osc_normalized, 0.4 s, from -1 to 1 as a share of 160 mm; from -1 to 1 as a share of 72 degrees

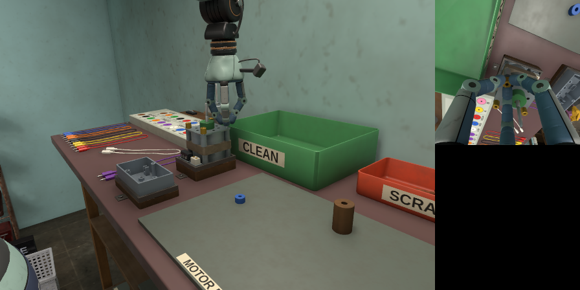R 529 143 128, 0 -1 -100, -98 17 0, 8, tips 0 -12 146, 10 5 146, -11 6 146. Base. Camera 93 -427 300, 55 77 -31, 80 -59 -5

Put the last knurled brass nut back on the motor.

[-0.001, -0.004, -0.017, 0.000, 0.000, 0.000, 1.00, 0.000, 0.000, 0.000, 0.000, 0.000, 0.000, 0.000, 0.000, 0.000, 0.000, 0.000, 0.000]
